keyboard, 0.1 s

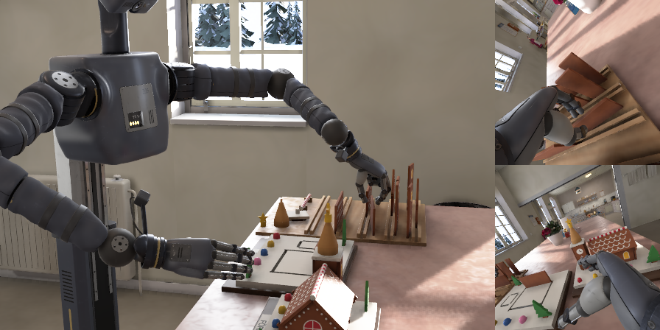R -53 456 1210, 57 44 69, 81 -20 -55, 96, tips 15 -12 123, 21 106 124, 4 106 125, -13 107 122, -28 104 102. L 340 482 1715, 3 98 21, -99 0 14, 21, tips 15 -30 125, 24 -65 126, 7 -66 125, -10 -40 66, -22 -40 59. Base. Camera 1480, 0 22 98, 100 2 0

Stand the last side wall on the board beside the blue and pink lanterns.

L> d1 f5 x9 index 0 2 0 middle 0 1 0
